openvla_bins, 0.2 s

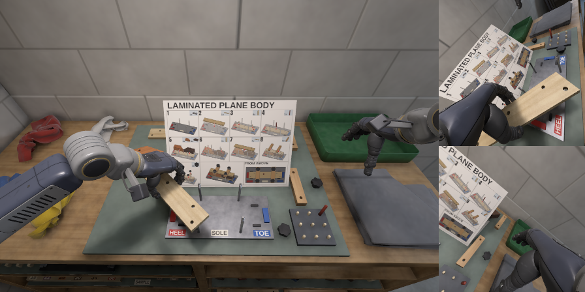R 355 17 536, 0 70 72, 0 -72 70, 96, tips 15 -12 123, 21 106 124, 4 106 125, -13 107 122, -28 104 102. L -138 110 564, -1 69 72, -71 51 -49, 50, tips 15 -12 124, 24 -77 125, 6 -78 125, -10 -42 56, -22 -42 51. Base. Head 0 46. Camera 647, 0 -69 -72

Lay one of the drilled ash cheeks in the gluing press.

128 128 128 128 128 128 255 128 128 128 128 128 128 128 128 128 128 128 128 128 128 128 155 130 125 128 101 101 93 128 128 128 128 128 128 128 128 128 128 128 128 128 128 128 128 128 128 128 128
